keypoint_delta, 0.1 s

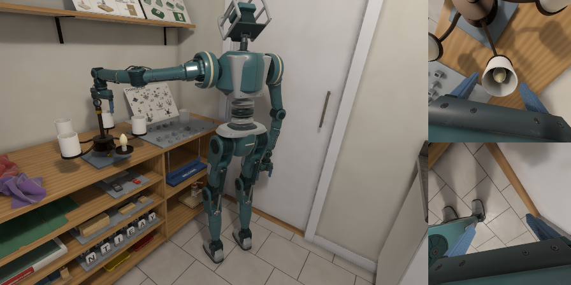R 419 939 1506, 0 100 0, 88 0 48, 110. L -620 405 1311, 1 100 1, -96 0 27, 88. Base. Camera 1421, 2 41 91, 100 -5 0

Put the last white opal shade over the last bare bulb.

R500500500 L507472507501500503498500496 B500500500
